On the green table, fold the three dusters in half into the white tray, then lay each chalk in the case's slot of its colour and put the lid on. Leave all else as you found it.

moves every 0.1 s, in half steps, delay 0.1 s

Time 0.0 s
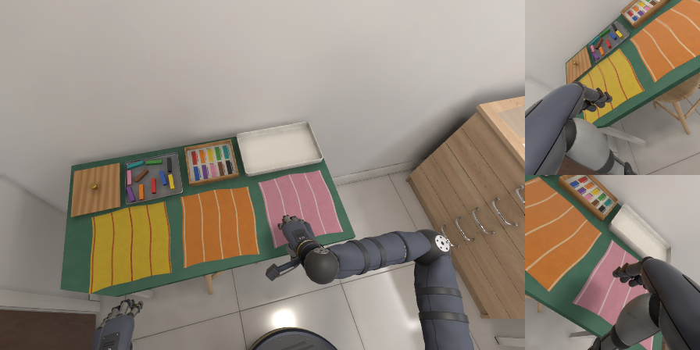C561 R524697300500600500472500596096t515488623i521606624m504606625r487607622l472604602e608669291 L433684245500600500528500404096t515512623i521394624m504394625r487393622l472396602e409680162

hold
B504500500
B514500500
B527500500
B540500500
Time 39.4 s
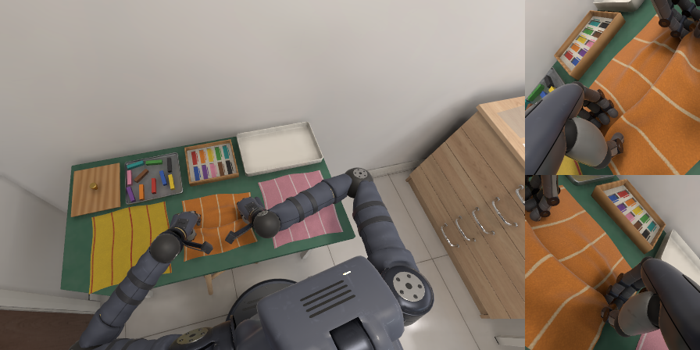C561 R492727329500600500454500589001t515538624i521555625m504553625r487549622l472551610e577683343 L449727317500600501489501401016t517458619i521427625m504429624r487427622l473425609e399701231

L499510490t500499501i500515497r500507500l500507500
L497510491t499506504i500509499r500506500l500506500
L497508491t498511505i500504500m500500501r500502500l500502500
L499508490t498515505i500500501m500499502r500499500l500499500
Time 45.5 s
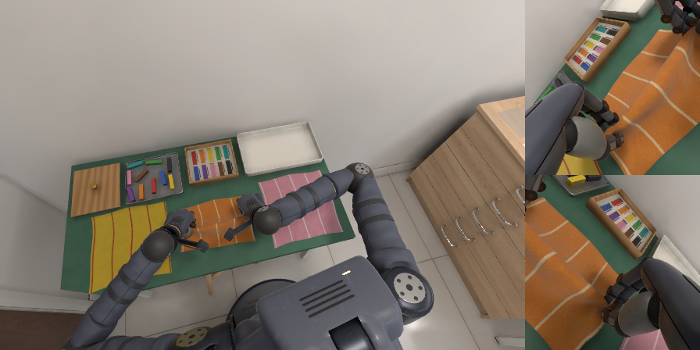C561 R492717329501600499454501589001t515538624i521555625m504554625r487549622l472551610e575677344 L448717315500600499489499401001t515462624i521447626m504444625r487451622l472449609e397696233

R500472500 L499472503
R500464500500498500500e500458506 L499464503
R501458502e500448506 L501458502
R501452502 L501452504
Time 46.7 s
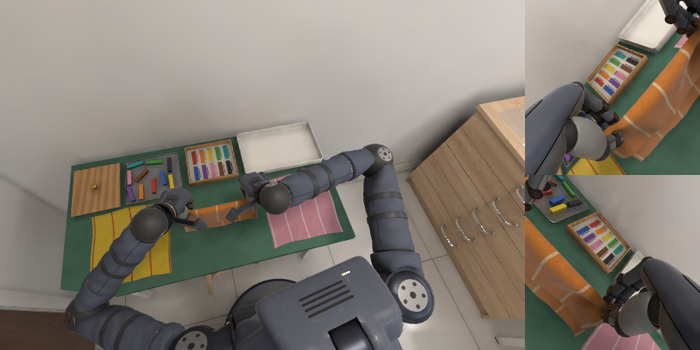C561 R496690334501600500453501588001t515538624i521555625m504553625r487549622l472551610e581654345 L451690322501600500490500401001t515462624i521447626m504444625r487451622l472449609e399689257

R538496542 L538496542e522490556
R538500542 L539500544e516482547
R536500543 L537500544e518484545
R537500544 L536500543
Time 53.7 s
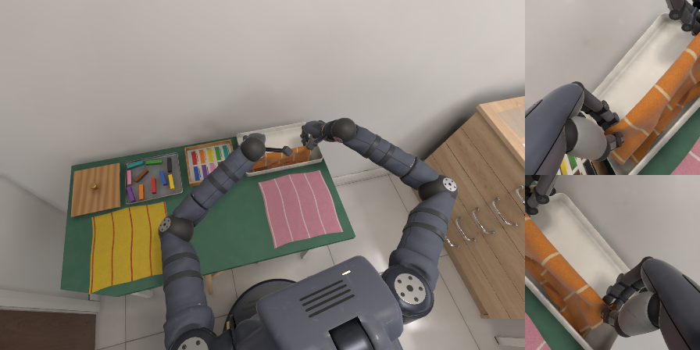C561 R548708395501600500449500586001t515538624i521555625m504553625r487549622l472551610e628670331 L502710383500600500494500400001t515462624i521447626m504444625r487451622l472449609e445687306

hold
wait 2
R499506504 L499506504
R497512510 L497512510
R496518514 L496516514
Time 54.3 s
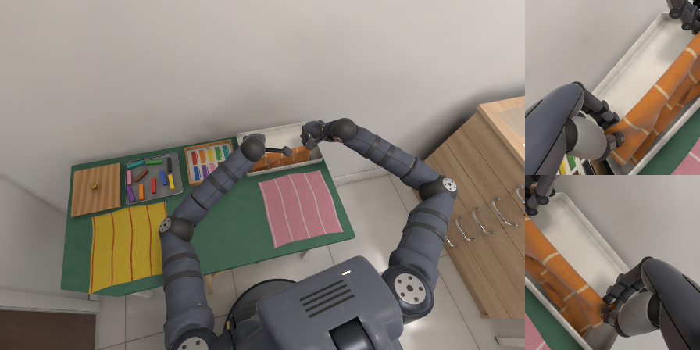C561 R548708395501600500449500586001t515538624i521555625m504553625r487549622l472551610e627670331 L502711384500600500495500400001t515462624i521447626m504444625r487451622l472449609e445687306

R495518517 L495516517
R497518516 L495516517
R496518514 L495516517
R494518515 L497518516
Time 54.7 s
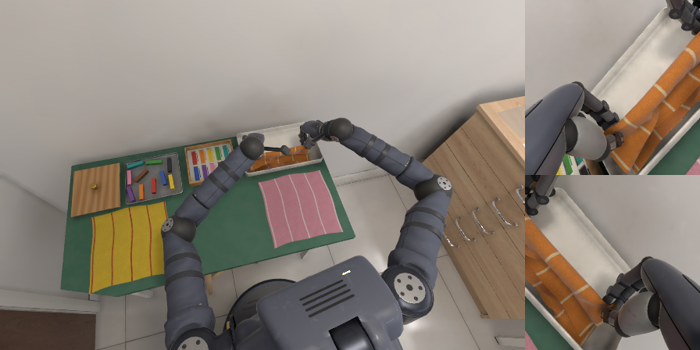C561 R547712399501600500449500586001t515538624i521555625m504553625r487549622l472551610e625671332 L502715387500600500494500400001t515462624i521447626m504444625r487451622l472449609e447688306

R495518517 L497516516
R497518516 L495516517
R495518517 L495514517
R495518517 L496514514
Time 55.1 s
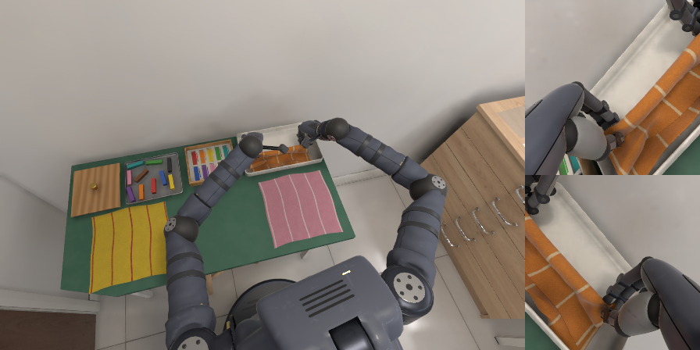C561 R546716402501600500449500586001t515538624i521555625m504553625r487549622l472551610e623673333 L501719391500600500494500400001t515462624i521447626m504444625r487451622l472449609e448689306

R497518516 L495514517
R495518517 L495514517
R495516517 L497512516
R496514514 L496512514
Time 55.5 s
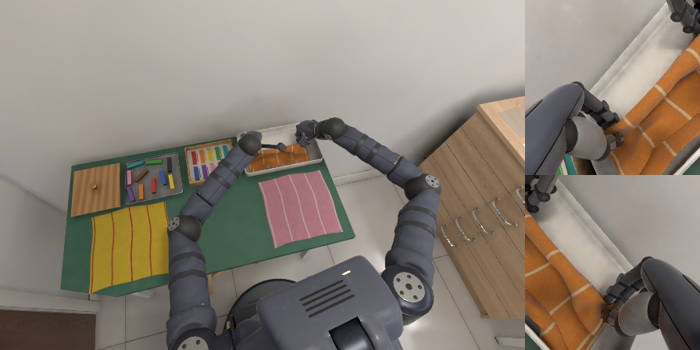C561 R545720406501600500448500586001t515538624i521555625m504553625r487549622l472551610e620675335 L500722395500600500494500400001t515462624i521447626m504444625r487451622l472449609e450689307

R498512511 L496510512
R498508507 L498506507
hold
hold
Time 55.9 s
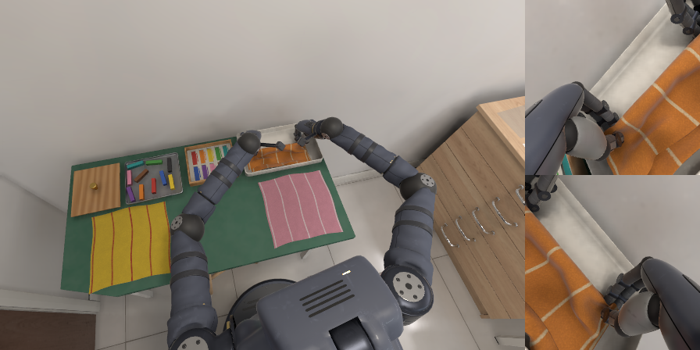C561 R544723409500600500448500586001t515538624i521555625m504553625r487549622l472551610e618676335 L499724397500600500494500400001t515462624i521447626m504444625r487450622l472449609e452689307

hold
R499500503m500501500r500501500l500501500 L499500503t500500501l500499500
R498500505t500498500i500503500m500503500r500505500l500505500 L499498504t500502501i500498500m500499501r500495500l500495500
R496500506t500494500i500507500m500508500r500512500l499511500 L500498506t500506500i500492500m500495501r500490500l501492500
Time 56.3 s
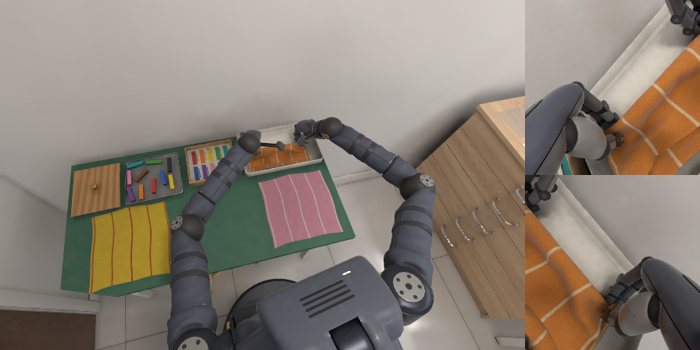C561 R544723409501600500449500586001t515538624i521555625m504554625r487550622l472551610e618676336 L499724398500600500494500400002t515462625i521447626m504444625r487450622l472448609e452689307

R496500506t500496500i500505500m500506500r500510500l500511500 L501500508t500503500i500494500m500497501r500490500l500493500
R496500506t500493501i500508501m500509501r500512500l500510500 L501498508t500508500i500490500m500492500r500488500l500492500
R496500506i500505500m500505500r500506500l501507500 L500498506t500503500i500497500m500498500r500496500l500494500
R496500506t500493500i500507500m500507500r500508500l501508500 L500500506t500508500i500492500m500493500r500492500l500491500
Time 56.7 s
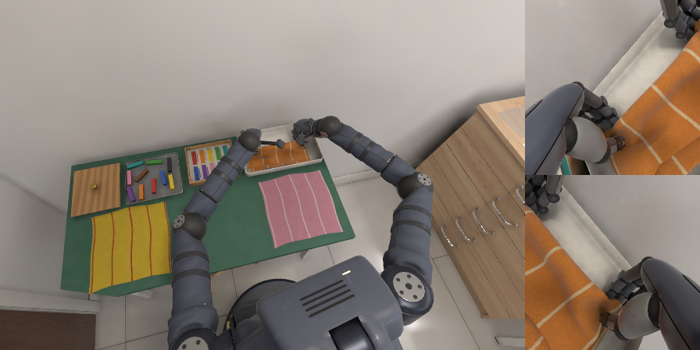C561 R543723410501600500449500586017t515531624i521563625m504563625r487563622l472564610e616676336 L499724399500600500494500400016t515468625i521438626m504437626r487437622l472438609e454688308

R498498505t500497500i500502500m500502500r500502500l500503500 L500500506t500502500i500498500m500498500r500498500l500495500
R498498505t500495500i500505500m500505500r500505500l500505500 L500500506t500507500i500493500m500493500r500493500l500492500
R498500507 L500500506i500496500
R496500508t500497500 L499500509
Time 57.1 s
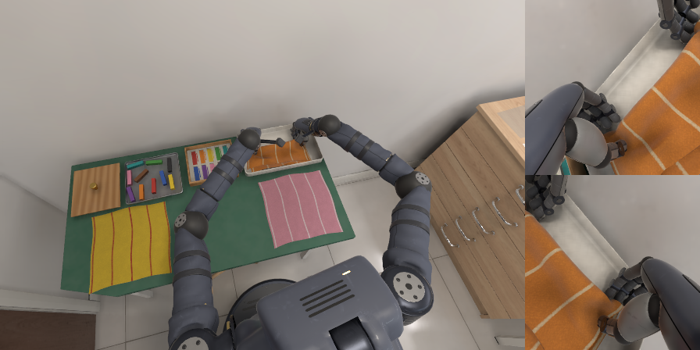C561 R543723412501600500449500586028t515526624i521568625m504569625r487569622l472571610e615676337 L499724401500600500494500400027t515474625i521432626m504432626r487431622l472429609e455688309

R495498510 L497500510
R496498512 L498500511
R496500514 L496498514
R496498514 L496498514e507480508
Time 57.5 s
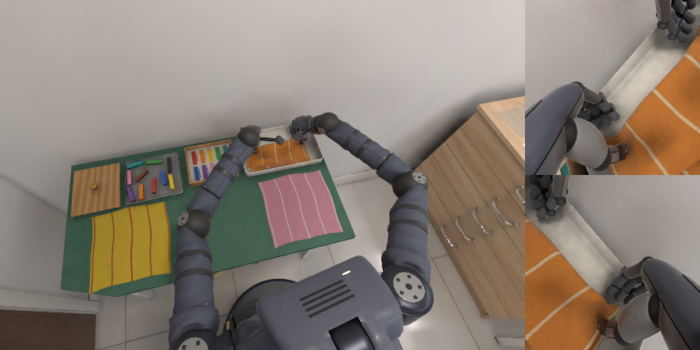C561 R542723414501600500449500586031t515524624i521570625m503570625r487571622l472572610e613676338 L499724403500600500494500400032t515477625i521430626m504429626r487429622l472427609e457686309

R496494514 L498496513e505476507
R498490511 L498490511e505480507
R499484509 L496484508e500480506
R499476504 L498476505e495474504
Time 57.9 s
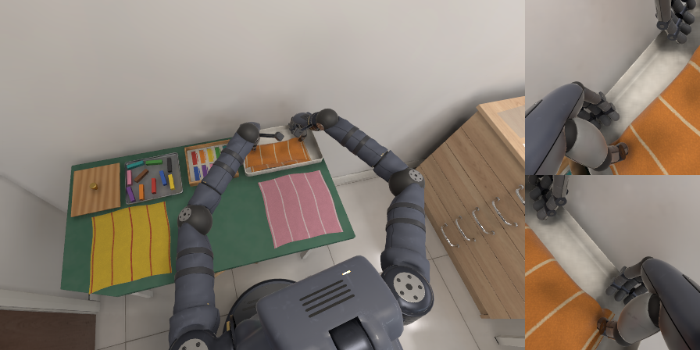C561 R541722417501600500449500586032t515524624i521570625m503570625r487571622l472572610e610675339 L498722406500600500494500400032t515477625i521430626m504429626r487429622l472427609e458682311

R500468500 L498466501e491468505
R500462494 L501460496
R501458491 L501458491
R502460489 L502458489
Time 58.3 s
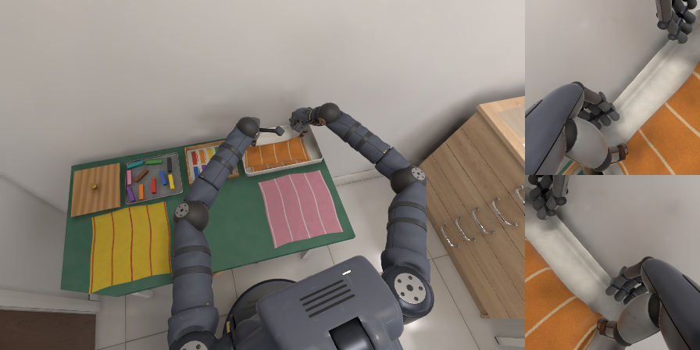C561 R541714417500600500449500586032t515524624i521570625m503570625r487571622l472572610e610672339 L498715406500600500495500400032t515477625i521430626m504429626r487429622l472427609e457676312

R502462489 L502462489
R503472490 L503474490
R502482493 L502484493
R501492496 L501492496
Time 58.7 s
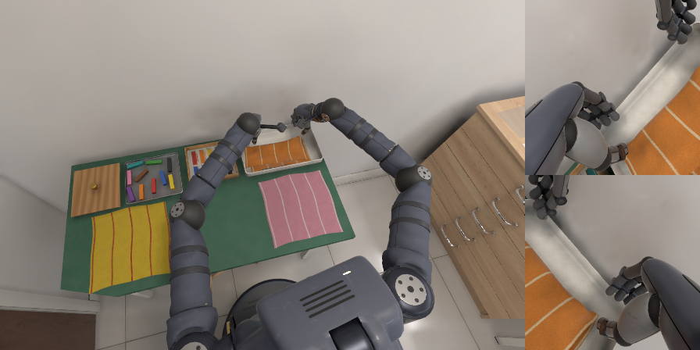C561 R542707414501600501449500586032t515524624i521570625m503570625r487571622l472572610e612669339 L499708404500600500494500400032t515477625i521430626m504429626r487429622l472427609e455673312

hold
hold
R497508492503498503500 L500506494504502501500
R496514482506496506500 L498514488508504499500
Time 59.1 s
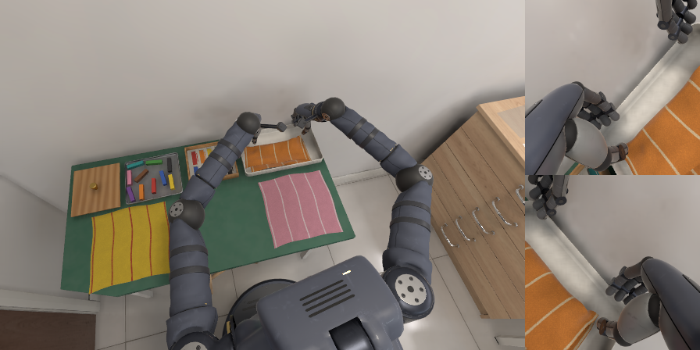C561 R542707414500600501448499586032t515524624i521570625m503570625r487571622l472572610e613669339 L499707403500600501494501400032t515477625i521430626m504429626r487429622l472427609e454673312

R495522472511496507500 L496522482512504498500
R490528465513494508500 L497528478516506499500
R489532463514494510500 L495530474518506498500
R491532463515494512500 L495530474518506498500
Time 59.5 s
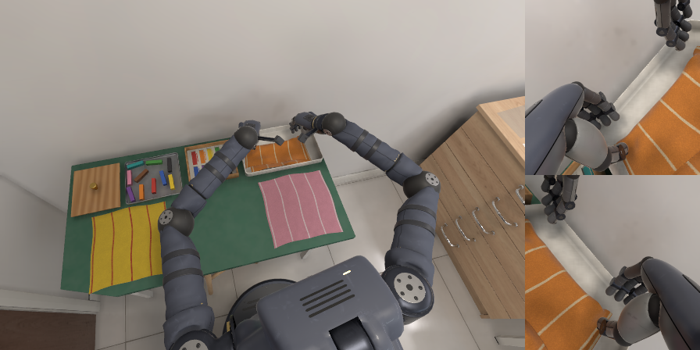C561 R540712408494599509445489583032t515524624i521570625m504570625r487571622l472572610e619673335 L498712400501599511490511401032t515477625i521430626m504429626r487429622l472427609e446680308

R492530465514494510500 L497528478516506499500
R492526471513494508500 L498526482514506497500
R494522483508496506500 L498524488508504499500
R497520492 L498522494504502499500
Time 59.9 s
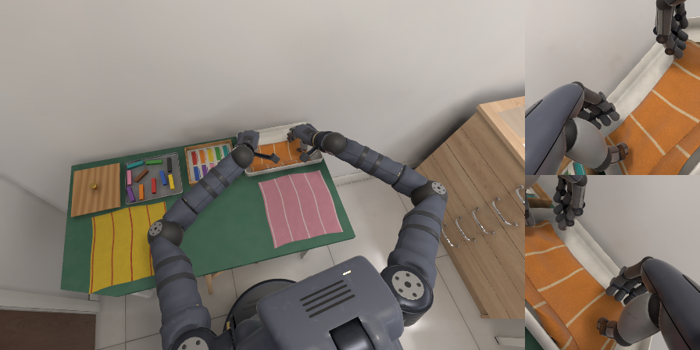C561 R538718401487597520443476579032t515524624i521570625m504570625r487571622l472572610e626678330 L497718395503597523486523404032t515477625i521430626m504429626r487429622l472427609e438688302

R499520496 L499520498e497504499
R499520498 L500520500
R500518500 L498518501
R500516500 L500516500
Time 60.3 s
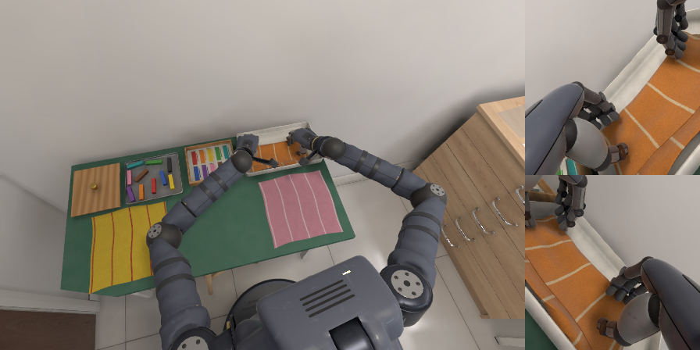C561 R537723401486597520443476579032t515524624i521570625m504570625r487571622l472572610e626680329 L497723395504597524486524404032t515477625i521430626m504429626r487429622l472427609e437690301

R500510500 L500508500
hold
L500504500
Rt500499500
R500504500
R502504499 L502504499
R504504499t500498500 L503502497t501502500
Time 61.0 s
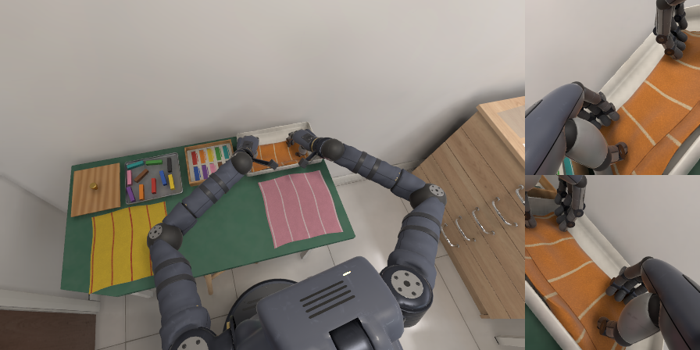C561 R537724401486597520443476579031t515524624i521570625m504570625r487571622l472572610e626681329 L497724395504597524486524404031t514476624i521430626m504429626r487429622l472427609e437691301

R506502498 L505502496
R507502495t500497501 L507502495
R507502495 L509502495
R507502495t500497501 L509502495
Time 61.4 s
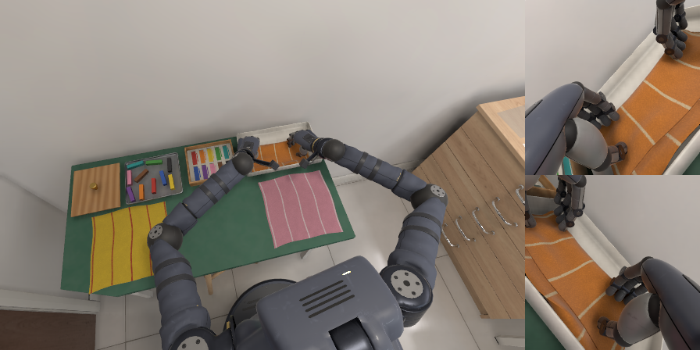C561 R538724400486597520443476579031t515524624i521570625m504570625r487571622l472572610e627680329 L498724394504597524486524404031t514476624i521430626m504429626r487429622l472427609e437691301

R506504498 L507502495t502503501
R506504498 L505502496
Rt500496501
hold
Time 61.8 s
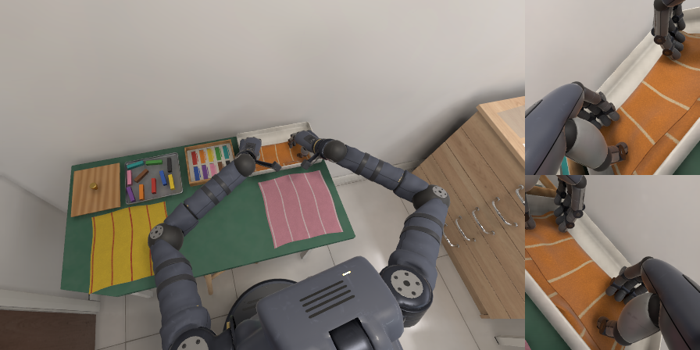C561 R539724399486597520443476579031t515525624i521570625m504570625r487571622l472572610e628680328 L500724393504597524486524404032t515476624i521430626m504429626r487429622l472427609e438692301

hold
Rt500495500 L500502500
L500496500
L498488501500498500500
L490484497500490500500t500502500
L483486493500484500500t499499500
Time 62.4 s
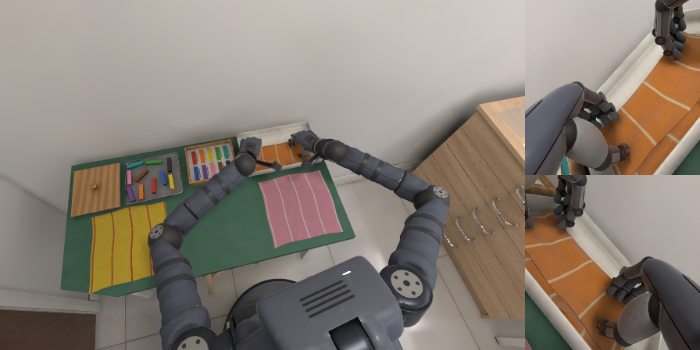C561 R540724399486597520443476579031t515524624i521570625m504570625r487571622l472572610e628680328 L500723393504597524486524404033t516478625i521430626m504429626r487429622l472427609e437691301

L477492493500480500500
Rt499496501 L475498494500478500500
L479504495500482500500
Rt499496501 L486510496500486500500
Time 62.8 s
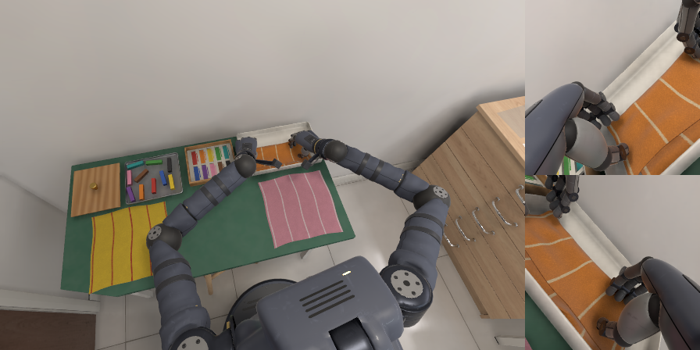C561 R540724399486597520443476579032t515523624i521570625m504570625r487571622l472572610e628680328 L495721391500597524501524403033t515477625i521430626m504429626r487429622l472427609e437692300

L493514498
L497516499
L498516501
L498516501498498501500r500501500
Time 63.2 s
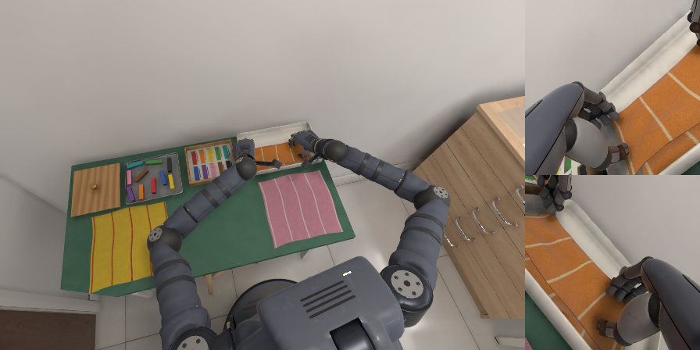C561 R540724399486597520443476579032t515523625i521570625m504570625r487571622l472572610e629680328 L493723391499597525506525403033t515477625i521430626m504429626r487428622l472427609e437693300

L497514499r500502500
L497506497
L500506494
L501506491t500501500r500503499
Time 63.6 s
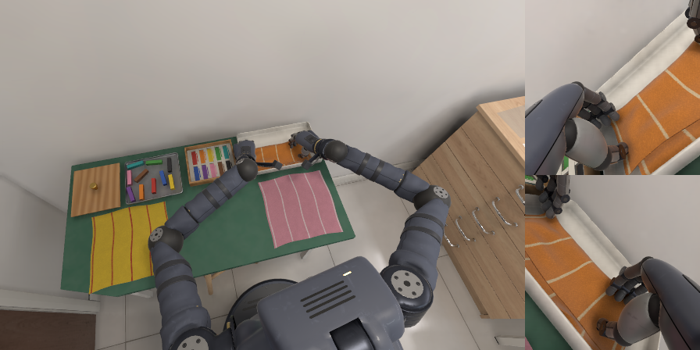C561 R540724399486597520443476579033t515523625i521570625m504570625r487571622l472572610e629680328 L494724390498597524507524403032t515476625i521430626m504429626r488427622l472427609e437694300

L502506489
Rt500498500 L504506488t500502500r499503499
L504504488e495498498
L504504488t500504500
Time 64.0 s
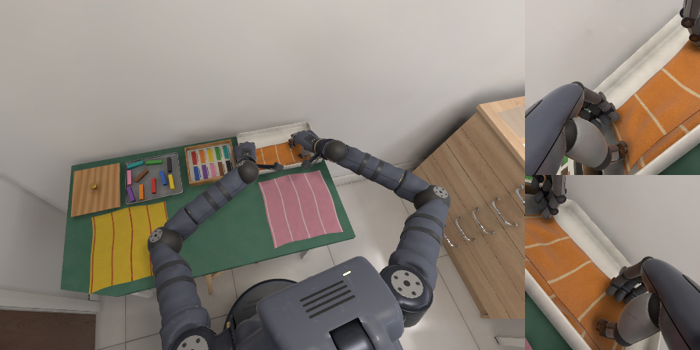C561 R540724399486597520443476579033t514522625i521570625m504570625r487571622l472572610e628680328 L494724388499597524507524403030t515474624i521430626m504429626r488429621l472427609e437694299

L502504489r500502500
L503504490t500504500
Rt501499500 L502504495
L501504497t500504501
